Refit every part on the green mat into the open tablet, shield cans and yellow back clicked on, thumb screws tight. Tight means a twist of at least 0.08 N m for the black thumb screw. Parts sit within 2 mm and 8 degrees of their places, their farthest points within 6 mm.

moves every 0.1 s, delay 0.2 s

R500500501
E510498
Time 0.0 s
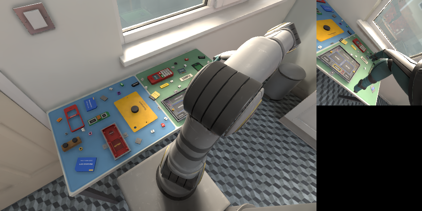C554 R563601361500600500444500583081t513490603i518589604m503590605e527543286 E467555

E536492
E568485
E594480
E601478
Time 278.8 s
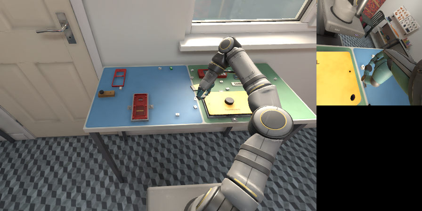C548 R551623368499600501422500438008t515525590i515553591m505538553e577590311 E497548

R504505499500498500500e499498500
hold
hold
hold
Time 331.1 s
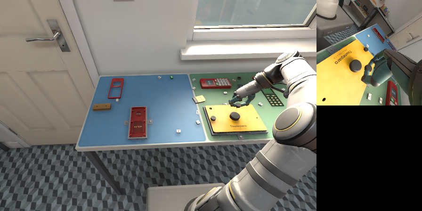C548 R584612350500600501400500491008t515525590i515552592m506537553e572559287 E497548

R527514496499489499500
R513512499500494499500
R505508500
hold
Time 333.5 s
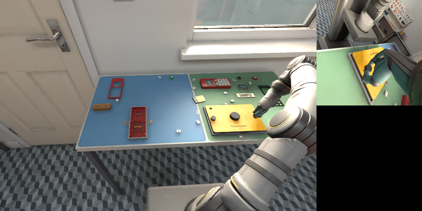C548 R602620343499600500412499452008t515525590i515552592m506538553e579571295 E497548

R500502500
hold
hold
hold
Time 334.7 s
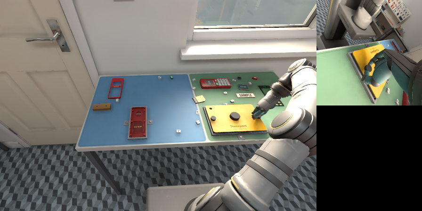C548 R602622343500600500406500465008t514524591i515552592m506538552e580571294 E497548

R501501501500573500500
R501501500500573500500
R501501500500573500500
R501501500499573500500
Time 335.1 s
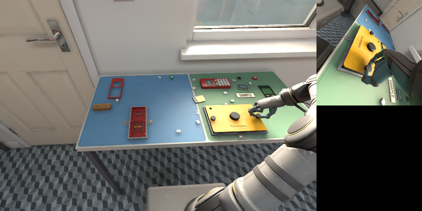C548 R602622344500600500409500541008t514524591i516552592m506538552e576560282 E497548

R501501499499573500500
R501501499500572500500
R501501498500568500500
R501501498500563500500
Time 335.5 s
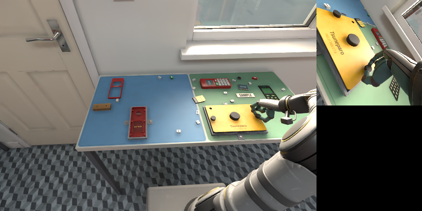C548 R603622344500600499470501595008t514524591i516552592m506538552e562548272 E497548

R501501498500556500500
R500501498500550500500
R500501499501544500500
R499501499501542500500
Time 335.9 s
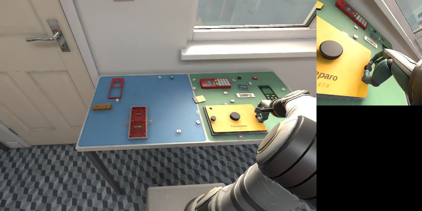C548 R603622343499600499533502595008t514525591i515552592m506538552e548544267 E497548

R499501500500542500500
R499501500500545499500
R500501500500548499500
R500501500500555498500
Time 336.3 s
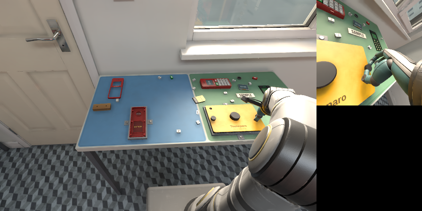C548 R603622343498600499574502567008t514525591i515553592m506538552e544543266 E497548

R500501500500562499500
R500500500500569499500
R500500500500572499500
R499500500499573499500e532525548
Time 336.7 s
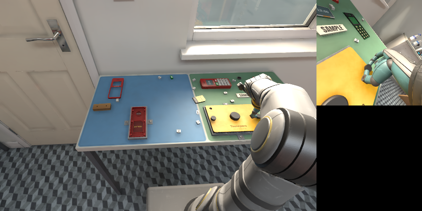C548 R603622343498600500600502503008t514525591i516552592m506538552e547544272 E497548

R499501500499573499500
R499501500499573499500
R498501500499573500500
R499501500499572500500
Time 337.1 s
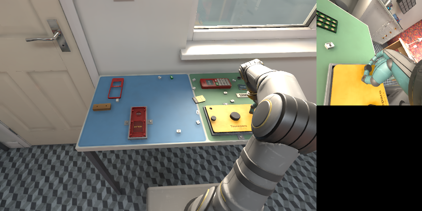C548 R603622343499600501569501428008t514525591i516552592m506538552e557551286 E497548

R499501500499571501500
R499500500498553500500e514528521
R499500500499531500500
R499500500499512500500
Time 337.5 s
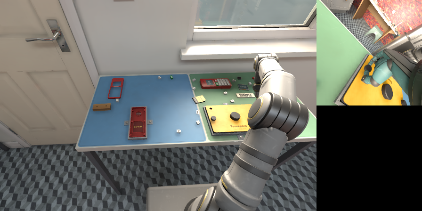C548 R602622343500600501494501400008t514524591i516552592m506538552e565563299 E497548

hold
hold
hold
Rt501507497i500494497
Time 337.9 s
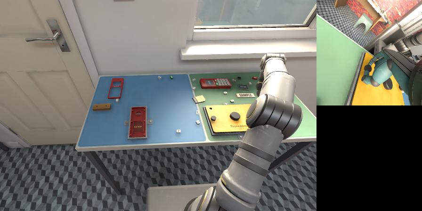C548 R602622343500600500477500403008t514524591i516552592m506538552e567567302 E497548

R500500500500496500500t500501500i500499500
R500500500500476500500t500499500i500501500
R500500499501454500500t500498500i501502500
R500500499501437500500t499498500i500502500
R500500499500430500500t499497500i500502500
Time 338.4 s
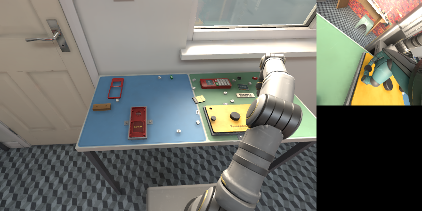C548 R602622343500600500484500401009t514524591i515552592m506538552e566567302 E497548

R501499500500428500500i500502500
R501499500500428500500
R501499500500428499500t500501500i499502500m500499504
R500499500500428499500m500499505
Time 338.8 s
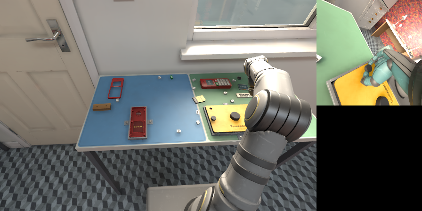C548 R603622343499600500556501417014t514521591i515555592m506538552e557555293 E497548

R500500501500428500500m500500505
R500500501500429500500m500500505
R500500501500435500500m500500504
R500500501501443500500m500499504
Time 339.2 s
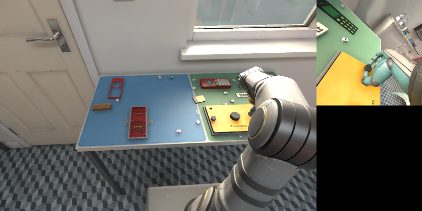C548 R603622343499600500599501486013t514521591i514557592m506537557e549546277 E497548

R500500501501449500500
R502499501501454500500
R502499501501457499500i500500499
R502499502501459499500
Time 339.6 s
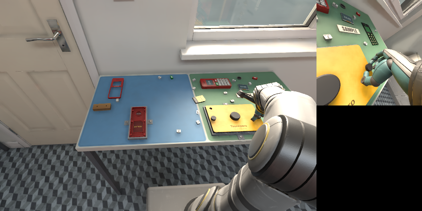C548 R603622343498600499585502553013t514521591i514557592m506537562e544543267 E497548

R501499502501457499500t501501500
R501499502501453500500
R500499503501447500500
R500499503501441500500
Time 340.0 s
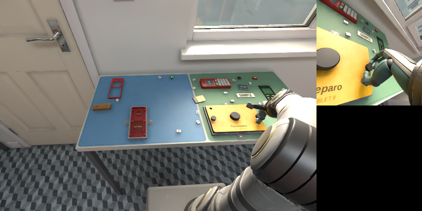C548 R603622343499600499550501587013t514522591i514557591m506536562e545543266 E497548

R499499503502434500500e542514520
R499499502502430500500
R499499501501428501500
R499499501501428501500
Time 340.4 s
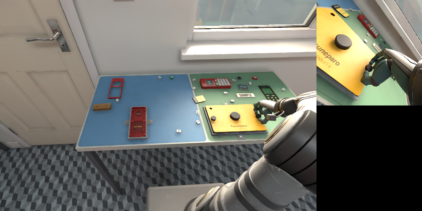C548 R603622344500600499487501599012t514522591i514557591m506536562e554546272 E497548

R499500500500428501500
R499501500500428500500
R499501499500428500500t499500499
R499500499500428500500
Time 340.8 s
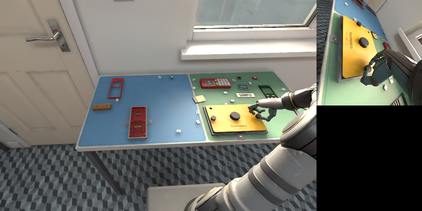C548 R602622344500600500418500557012t515522591i514557591m506536562e570555281 E497548

R499500499499430500500
R499500500499447500500
R499499500499470500500
R499499500499488500500
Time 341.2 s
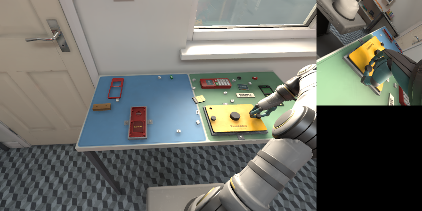C548 R602622343500600501403500477012t514522590i514557591m506536562e578567292 E497548

hold
hold
hold
R500500501t501504500i501496500
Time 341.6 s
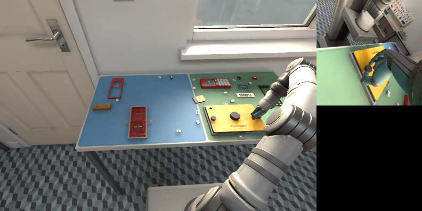C548 R602622343499600500412499452012t514522590i514557591m506536562e578571296 E497548

R500501501t501505500
Rt500499500i500496500
R500501500500505500500t500498500i500496500
R500500500500524500500t500500499i500499500
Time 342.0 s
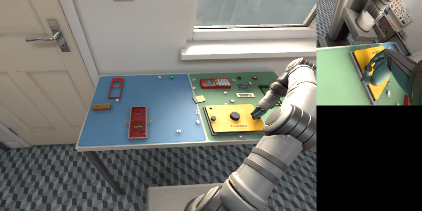C548 R602622343500600500412499452009t514524590i515554591m506536562e578571296 E497548

R500500501500546500500t501506498i501496498m500500498
R501499501500562500500t501509497i501493496m500500497
R501499501500570500500t501509497i501492496
R501499501500572500500t501510497i502491496m500500497
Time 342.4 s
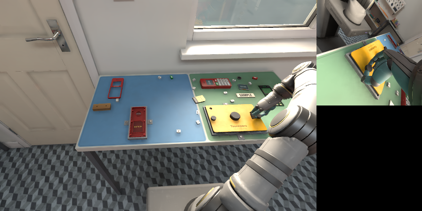C548 R602622344500600500402500482008t514524590i515552591m506536561e578569293 E497548

R501499501500573500500
R501499500500572500500m500500497
R501499500500572500500
R501499499500572500500
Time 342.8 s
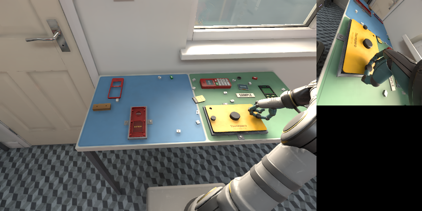C548 R603622344500600499420500560006t514525590i516551591m506537558e572556281 E497548

R501499499500571500500m500500497
R501499499500567499500
R501500499500561499500
R501500499500555499500
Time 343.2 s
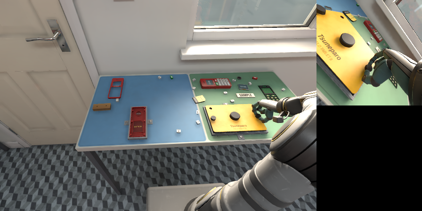C548 R603622344499600499491501600006t514525590i516551591m506537555e556546272 E497548

R500499500500549499500t502509496m500501499
R500499500501544499500
R500499500501541499500
R500500500500541499500
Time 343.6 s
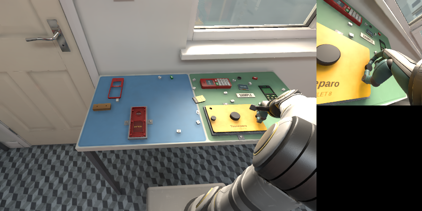C548 R603622343499600499552502585006t514525590i516552591m506537553e546543267 E497548

R500499500499544499500
R500499501499547499500
R501499500500555498500
R501499500499563498500
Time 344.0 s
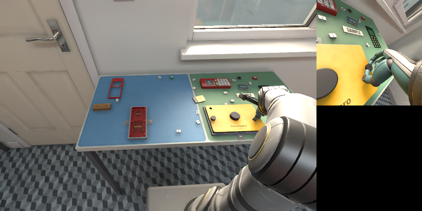C548 R603622343498600500586502551007t514526590i516552591m506538553e544543267 E497548

R501499500499569498500
R500499501499571498500
R500499500499572499500
R499499500499573499500e528529550
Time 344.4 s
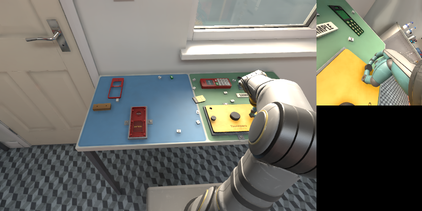C548 R603622343499600501598502482007t514525590i516552591m506538553e548545275 E497548

R499499500498573500500
R499499500498572500500
R499499501499572500500
R499499501499571500500
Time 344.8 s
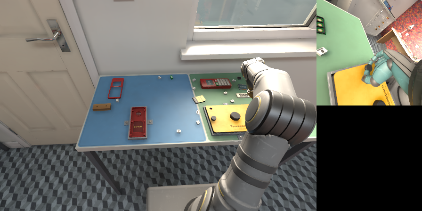C548 R603622343500600501552501415007t514525590i516552591m506538553e557554291 E497548

R500499501499553501500
R500499500499530501500
Rt503509496
hold
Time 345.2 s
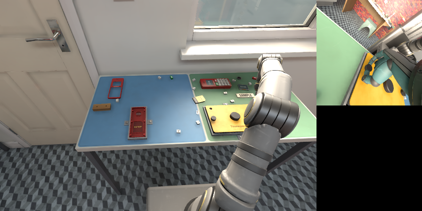C548 R602623343500600500482500402007t514525590i516552591m506538553e565566302 E497548

R500499500500501500500
hold
hold
Rt501506498i500495498
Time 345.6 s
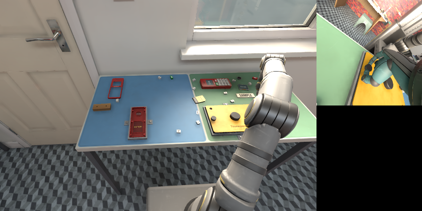C548 R602623343500600500477500403007t515525590i516552591m506538553e566568303 E497548

R500499499500496500500t500501500i500499500
R500499499500476500500t500499500i500501500
R501499499500454500500t500498500i500501500e484477485
R501499499500437500500t500498500i500502500
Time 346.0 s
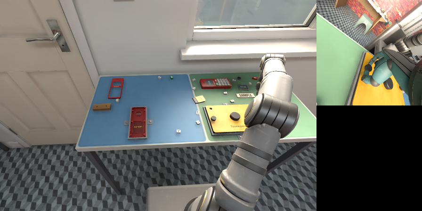C548 R602622343500600500479500402008t515524591i516552592m506538553e566567303 E497548

R501499500500430500500t499498500
R500499500500428500500t499498499i500502499
R500499500500427500500
R501499500500428500500t500501500i500502500m500499503
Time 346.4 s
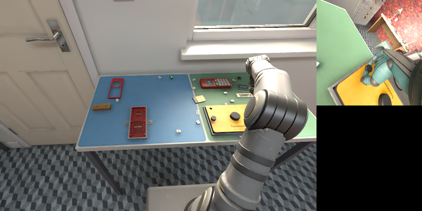C548 R603622343499600500546500411012t515522591i516554592m506538553e560558296 E497548

R501499500500428500500i499501500m500500505
R500500501500428500500m500500505
R500500501500429500500i499501500m500500505
R500500501501435500500
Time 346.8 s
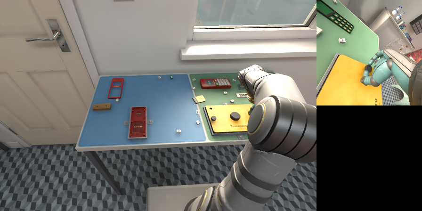C548 R603622343499600500597501475012t515522590i515556591m506537557e551548281 E497548

R500500501501443500500m500500503
R501499501501449500500
R501499501501454500500
R502499501501457499500m499500501
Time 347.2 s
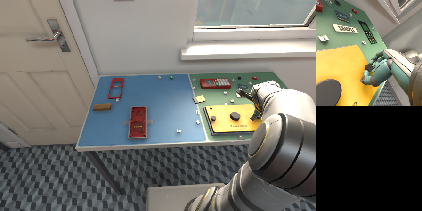C548 R603623343499600499588502547012t515522590i515557591m506537561e544543268 E497548

R502499502501459499500
R501499502501458499500
R501499502501453500500t499500500
R500499503501447500500
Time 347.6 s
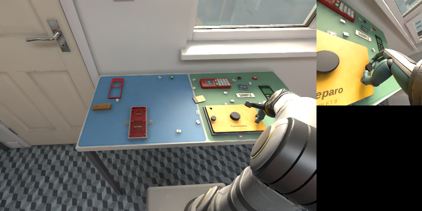C548 R603623343499600499555501583012t515522590i515557591m505537562e544543266 E497548

R500499503501440500500
R499499503502434500500e542514520
R499499502502430500500
R499499501501428501500
